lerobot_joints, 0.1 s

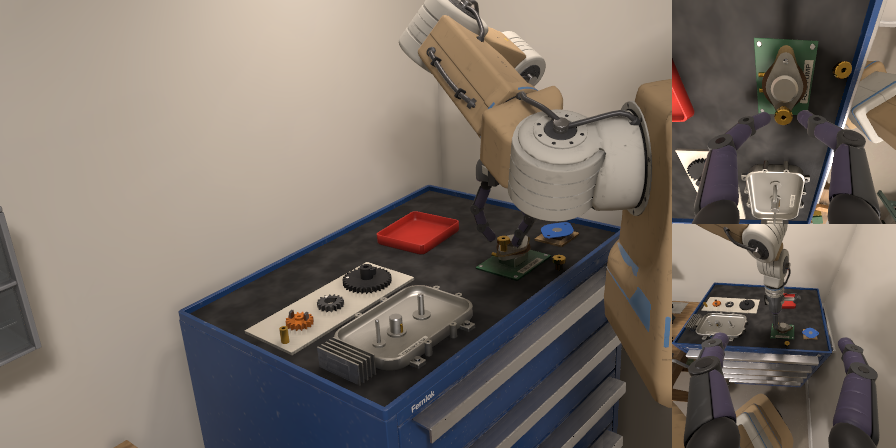R joints 156 9 -106 137 -34 -20 -90, 314 57 324, 57 65 -50, 75 -66 0, 126, tips 0 -74 146, 0 74 147. L joints 115 22 -132 84 -60 26 -157, 457 269 65, 0 0 -100, -61 -79 0, 31, tips 0 24 146, 0 -24 146. Torso joints 588. Base. Camera -777 462 634, 92 6 -39, 3 -99 -10
{"right_j1.pos": 156.3, "right_j2.pos": 9.4, "right_j3.pos": -105.8, "right_j4.pos": 136.9, "right_j5.pos": -34.3, "right_j6.pos": -20.5, "right_j7.pos": -90.0, "right_grip.pos": 100, "right_thumb_x.pos": 0.0, "right_thumb_y.pos": -74.4, "right_thumb_z.pos": 146.1, "right_index_x.pos": 0.0, "right_index_y.pos": 73.6, "right_index_z.pos": 146.7, "left_j1.pos": 115.3, "left_j2.pos": 21.8, "left_j3.pos": -132.0, "left_j4.pos": 84.2, "left_j5.pos": -59.9, "left_j6.pos": 25.9, "left_j7.pos": -156.7, "left_grip.pos": 25, "left_thumb_x.pos": 0.0, "left_thumb_y.pos": 24.1, "left_thumb_z.pos": 145.8, "left_index_x.pos": 0.0, "left_index_y.pos": -23.5, "left_index_z.pos": 146.1, "t1.pos": 588.3, "forward.pos": 0.0, "left.pos": 0.0, "turn_left.pos": 0.0}

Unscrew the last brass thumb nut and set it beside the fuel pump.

{"right_j1.pos": 156.3, "right_j2.pos": 9.4, "right_j3.pos": -105.8, "right_j4.pos": 136.9, "right_j5.pos": -34.3, "right_j6.pos": -20.5, "right_j7.pos": -90.0, "right_grip.pos": 100, "right_thumb_x.pos": 0.0, "right_thumb_y.pos": -74.4, "right_thumb_z.pos": 146.1, "right_index_x.pos": 0.0, "right_index_y.pos": 73.6, "right_index_z.pos": 146.7, "left_j1.pos": 115.1, "left_j2.pos": 21.6, "left_j3.pos": -132.1, "left_j4.pos": 83.6, "left_j5.pos": -59.9, "left_j6.pos": 26.1, "left_j7.pos": -157.0, "left_grip.pos": 18, "left_thumb_x.pos": 0.0, "left_thumb_y.pos": 20.1, "left_thumb_z.pos": 145.8, "left_index_x.pos": 0.0, "left_index_y.pos": -19.5, "left_index_z.pos": 146.1, "t1.pos": 588.3, "forward.pos": 0.0, "left.pos": 0.3, "turn_left.pos": 0.0}
